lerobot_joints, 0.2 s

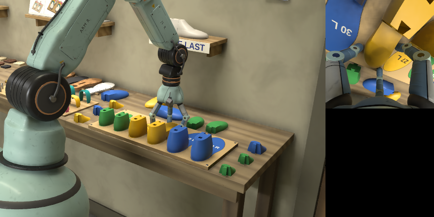R joints 10 24 110 3 37 -103, 426 -77 29, -2 0 -100, -3 100 1, 82, tips 0 -51 147, 42 23 146, -42 24 146. Torso joints 205. Base. Camera -596 -747 552, 77 53 -35, 57 -82 3
{"j1.pos": 9.7, "j2.pos": 23.8, "j3.pos": 110.2, "j4.pos": 3.0, "j5.pos": 37.0, "j6.pos": -103.5, "grip.pos": 58, "thumb_x.pos": 0.0, "thumb_y.pos": -50.8, "thumb_z.pos": 146.8, "index_x.pos": 42.4, "index_y.pos": 22.9, "index_z.pos": 146.5, "middle_x.pos": -42.3, "middle_y.pos": 24.0, "middle_z.pos": 146.4, "t1.pos": 205.0, "forward.pos": 0.0, "left.pos": 0.0, "turn_left.pos": 0.0}

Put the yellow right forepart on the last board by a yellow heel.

{"j1.pos": 9.8, "j2.pos": 21.7, "j3.pos": 109.6, "j4.pos": 2.8, "j5.pos": 39.7, "j6.pos": -103.3, "grip.pos": 59, "thumb_x.pos": 0.0, "thumb_y.pos": -49.8, "thumb_z.pos": 146.8, "index_x.pos": 42.7, "index_y.pos": 23.2, "index_z.pos": 146.5, "middle_x.pos": -43.6, "middle_y.pos": 24.5, "middle_z.pos": 146.5, "t1.pos": 205.0, "forward.pos": 0.2, "left.pos": 0.0, "turn_left.pos": 0.0}
